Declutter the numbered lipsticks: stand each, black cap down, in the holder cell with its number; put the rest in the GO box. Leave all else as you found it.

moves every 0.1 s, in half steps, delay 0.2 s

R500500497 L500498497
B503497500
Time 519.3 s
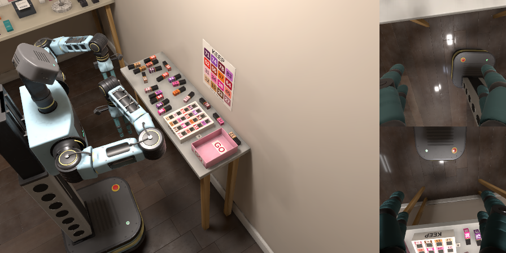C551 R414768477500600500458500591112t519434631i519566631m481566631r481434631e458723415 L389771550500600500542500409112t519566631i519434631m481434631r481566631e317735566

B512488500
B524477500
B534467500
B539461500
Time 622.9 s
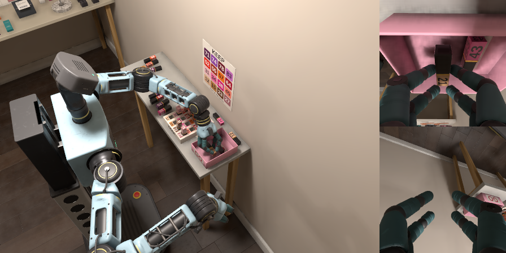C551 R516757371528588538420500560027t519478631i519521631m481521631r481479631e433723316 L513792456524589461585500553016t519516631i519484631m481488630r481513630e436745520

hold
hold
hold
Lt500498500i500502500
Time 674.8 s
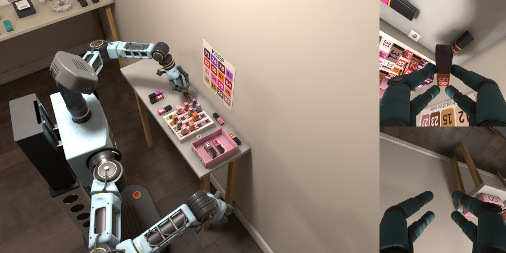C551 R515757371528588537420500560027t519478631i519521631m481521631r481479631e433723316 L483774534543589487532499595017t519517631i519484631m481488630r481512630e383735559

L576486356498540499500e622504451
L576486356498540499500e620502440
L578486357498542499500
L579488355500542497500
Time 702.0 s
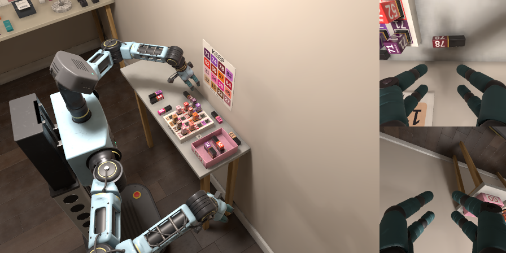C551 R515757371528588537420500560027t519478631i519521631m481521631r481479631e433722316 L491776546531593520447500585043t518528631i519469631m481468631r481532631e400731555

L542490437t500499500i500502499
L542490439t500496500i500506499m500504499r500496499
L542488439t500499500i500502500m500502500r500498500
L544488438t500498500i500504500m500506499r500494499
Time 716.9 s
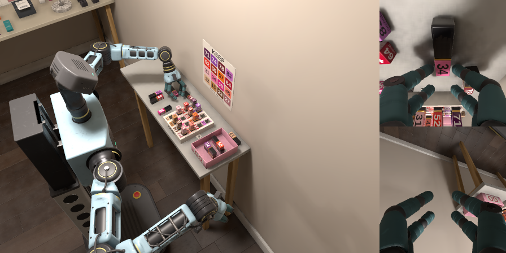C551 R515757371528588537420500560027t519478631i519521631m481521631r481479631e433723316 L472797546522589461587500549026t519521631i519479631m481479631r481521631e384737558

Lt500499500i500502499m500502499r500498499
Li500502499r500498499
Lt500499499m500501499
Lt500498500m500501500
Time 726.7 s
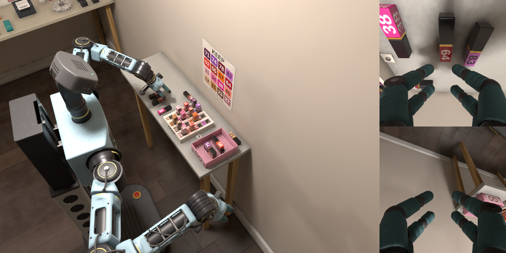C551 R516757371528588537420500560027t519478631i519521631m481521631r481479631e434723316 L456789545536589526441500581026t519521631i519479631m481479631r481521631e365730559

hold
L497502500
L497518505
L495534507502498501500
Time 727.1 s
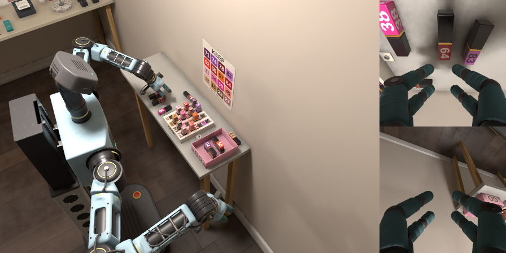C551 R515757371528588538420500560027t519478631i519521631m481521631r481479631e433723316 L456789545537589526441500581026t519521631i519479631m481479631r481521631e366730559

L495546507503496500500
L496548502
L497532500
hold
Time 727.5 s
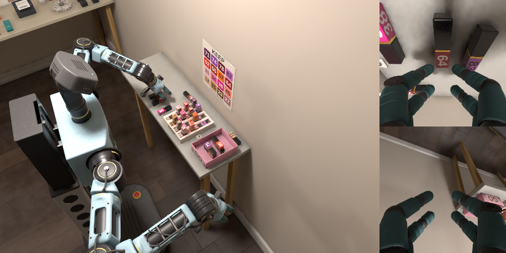C551 R515757371528588537420500560027t519478631i519521631m481521631r481479631e433723316 L456794546536589528440499580026t519521631i519479631m481479631r481521631e366731559

L497504500
hold
hold
hold
Lt500495500i500506500m500506500r500496501
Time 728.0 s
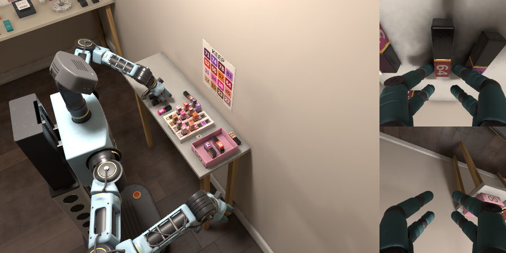C551 R515757371528588538420500560027t519478631i519521631m481521631r481479631e433723316 L456798546536589528440499580026t519521631i519479631m481479631r481521631e367732559

hold
Lt500495500r500496500
Lt500499499i500503499m500503499
hold
hold
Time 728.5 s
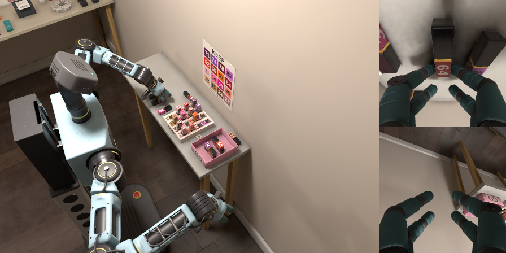C551 R515757371528588538420500560027t519478631i519521631m481521631r481479631e433723316 L456798546536589528440499580018t519517631i519483632m481484632r481518631e367732559

Lt500499500
hold
hold
L498468499
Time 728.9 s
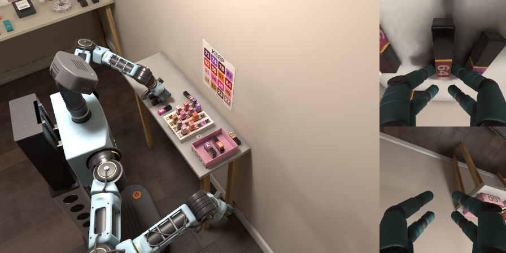C551 R515757371528588537420500560027t519478631i519521631m481521631r481479631e433723316 L456798546536589528440499580018t519518630i519484631m481486631r481516631e367732559

L498434499
L500392500
L503370495500506500500e496468502
L522366476500522500500e511470505
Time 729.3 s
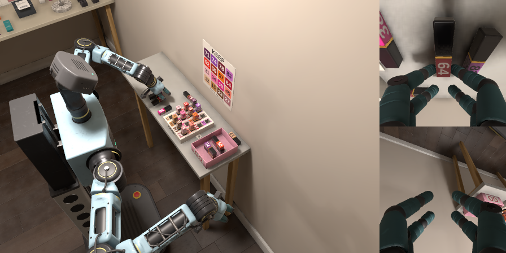C551 R516757371528588537420500560027t519478631i519521631m481521631r481479631e433723316 L456793546536589528440499580018t519518631i519484631m481486631r481516631e366731559

L540378453500542500500e531476507
L561406430500562497500e554484506
L573432417501572496500e566490507
L577454410501578496500
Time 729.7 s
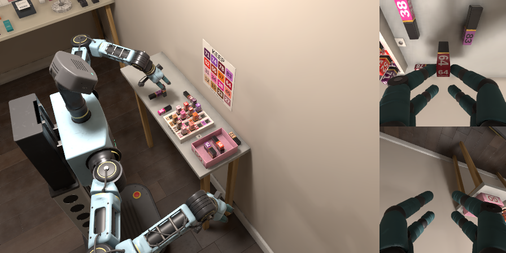C551 R515757371528588537420500560027t519478631i519521631m481521631r481479631e433722316 L458774544538589525445500584018t519518631i519484631m481486631r481516631e367726559

L576466409499580494500
L576470409499580494500
L576472409497580493500
L576472409497580493500
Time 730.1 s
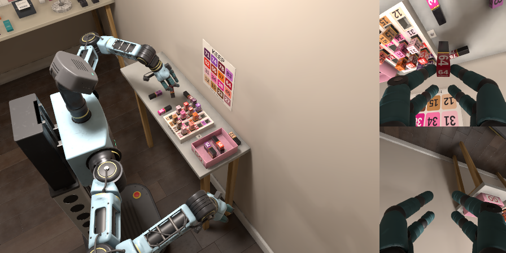C551 R516757371528588537420500560027t519478631i519521631m481521631r481479631e433722316 L472762528547588505490500599018t519518631i519484631m481486631r481516631e379725560

L575474411497580493500
L573476410497580493500e598500471
L572482411496580495500e601498463
L572494411496580495500
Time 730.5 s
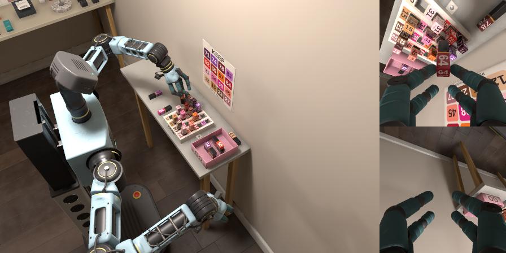C551 R515757371528588537420500560027t519478631i519521631m481521631r481479631e433722316 L485758512546587482536500593018t519518631i519484631m481486631r481516631e394726558

L567512418496576495500
L552534436496558495500i500501500
L534550458498538496500
L515544481
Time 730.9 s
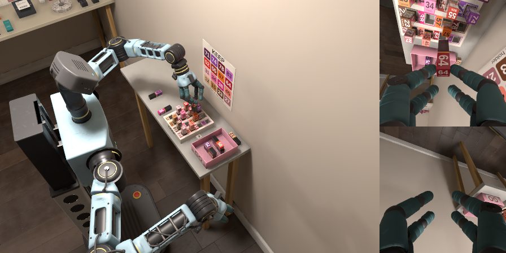C551 R516757371528588537420500560027t519478631i519521631m481521631r481479631e433723316 L497756496534586461575501567018t519518631i519484631m481486631r481516631e412726550

hold
hold
L497500500i500502499
hold
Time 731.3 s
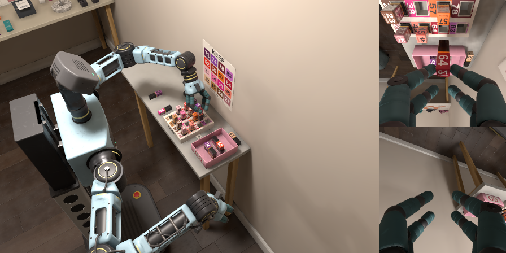C551 R516757371528588537420500560027t519478631i519521631m481521631r481479631e433723316 L502763491528585455585500553018t519518631i519483631m481486631r481516631e418730546

L497502500
L494516505
L490532510499500502500
L490544510
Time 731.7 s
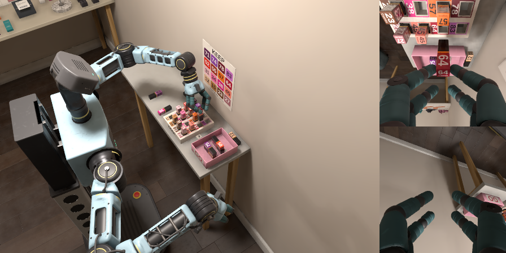C551 R516757371528588538420500560027t519478631i519521631m481521631r481479631e433723316 L502763490528585455585500553018t519518631i519484631m481486631r481516631e418730546

L493546507
L496546502
L497542500
L500540497
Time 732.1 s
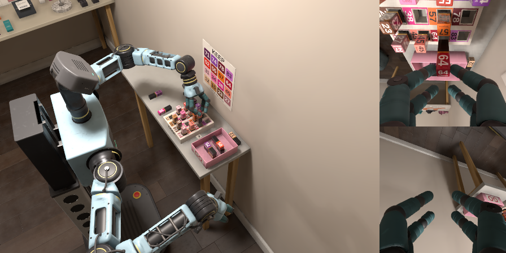C551 R516757371528588538420500560027t519478631i519521631m481521631r481479631e433723316 L501769492527585455585501553018t519518631i519484631m481486631r481516631e416733547

L501538496e502508497
L501538496
L500536497
L498526499
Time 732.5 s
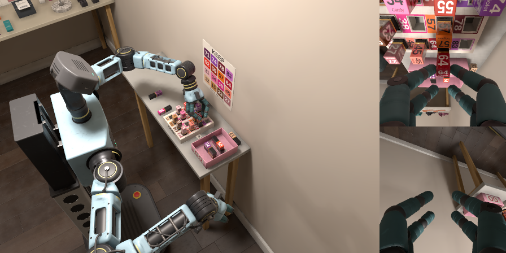C551 R516757371528588538420500560027t519478631i519521631m481521631r481479631e433723316 L501777491527585455585501553018t519518631i519484631m481486631r481516631e416736546

hold
hold
hold
hold
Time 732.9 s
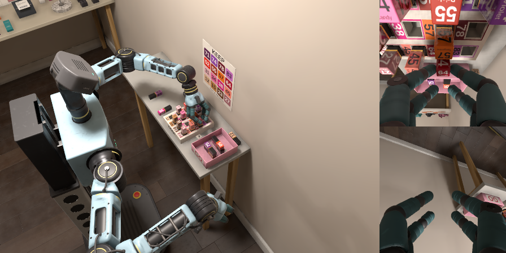C551 R516757371528588538420500560027t519478631i519521631m481521631r481479631e433723316 L501782491527585455585501553018t519518631i519484631m481486631r481516631e416737546

hold
hold
L496498502
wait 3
Li500501500
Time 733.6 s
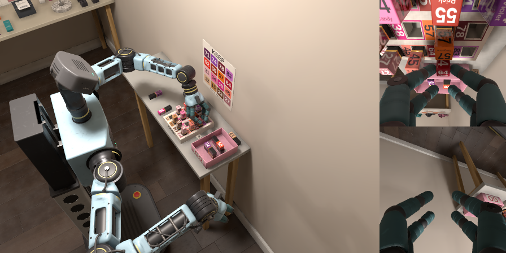C551 R516757371528588538420500560027t519478631i519521631m481521631r481479631e433723316 L501782491527585455585501553018t519518631i519484631m481486631r481516631e416737546

hold
Lt500501500i500499500m500499500r500501500
Lt500504500i500497500m500496500r500504500
Li500497500
Lt500502500i500497500m500495500
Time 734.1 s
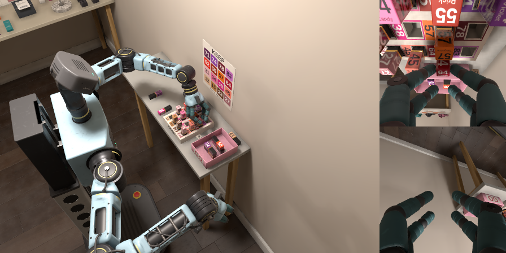C551 R516757371528588538420500560027t519478631i519521631m481521631r481479631e433723316 L501782491527585455585501553019t519518631i519483631m481485631r481517631e416737546

L497494500r500502500
L496470502
L493442507500496500500m500498500
L474422533500478500500
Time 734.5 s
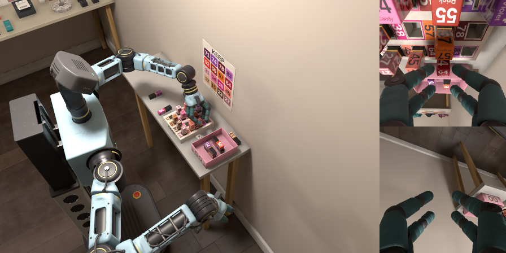C551 R516757371528588538420500560027t519478631i519521631m481521631r481479631e433723316 L501782491527585455585501553025t519521631i519480631m481481631r481520631e416737546

L452424562502458501500
L431450588502438501500
L418482604502428504500
L413506610502424504500e376482545
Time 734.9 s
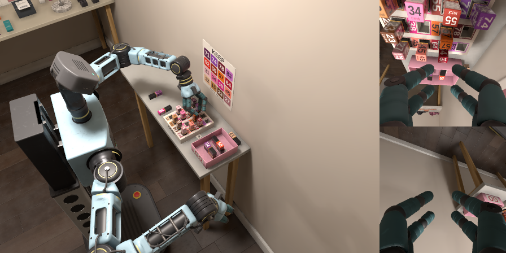C551 R516757371528588538420500560027t519478631i519521631m481521631r481479631e433723316 L497770497534585460576501565025t519521631i519479631m481479631r481521631e411733550

L412518612501422506500e377484533
L414522613501420506500e382484522
L411526613501420506500
L411526613501420506500
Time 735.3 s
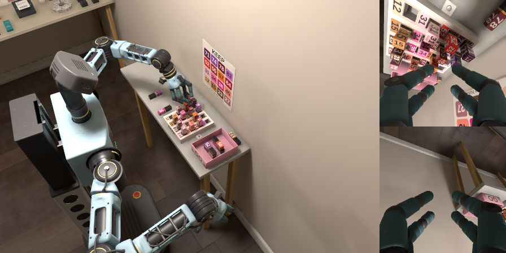C551 R515757371528588538420500560027t519478631i519521631m481521631r481479631e433723316 L483770516546586479540501592025t519521631i519479631m481479631r481521631e391730558

L410526615501420506500
L410524615501420506500
L408526614500422507500
L412538609500424507500
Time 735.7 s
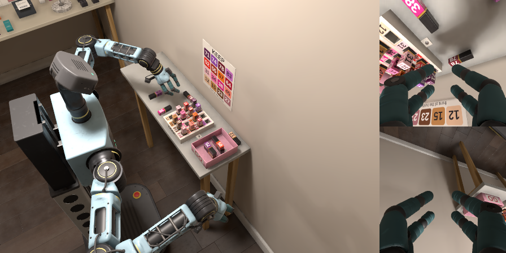C551 R515757371528588538420500560027t519478631i519521631m481521631r481479631e433723316 L468774536549587502494501600025t519521631i519479631m481479631r481521631e371728560

L418552599498430506500
L442564569499450504500
L468566536
L488548511
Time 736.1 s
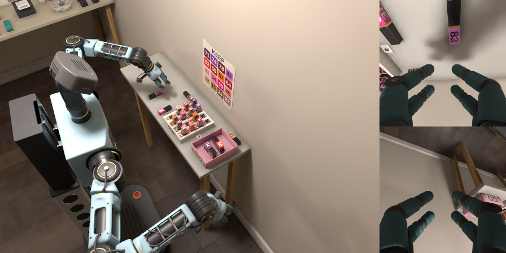C551 R515757371528588538420500560027t519478631i519521631m481521631r481479631e433723316 L454781554541589520453501588025t519521631i519479631m481479631r481521631e358726557

L496526502502498501500
hold
hold
hold
